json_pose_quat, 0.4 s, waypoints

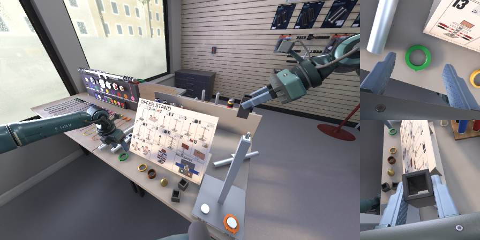R 485 -154 361, 23 71 -67, 95 -32 0, 32. L 504 364 73, 14 -7 -99, -25 -97 4, 65. Base. Head 7 34. Camera 117 11 525, 82 10 -56, 13 -99 0
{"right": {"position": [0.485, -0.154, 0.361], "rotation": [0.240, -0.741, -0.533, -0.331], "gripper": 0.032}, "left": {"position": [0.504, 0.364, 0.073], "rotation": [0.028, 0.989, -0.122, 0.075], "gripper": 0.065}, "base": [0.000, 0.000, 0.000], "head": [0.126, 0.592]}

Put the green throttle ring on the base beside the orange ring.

{"right": {"gripper": 0.000}, "left": {"position": [0.497, 0.363, 0.034], "rotation": [0.040, 0.958, -0.226, 0.170]}}
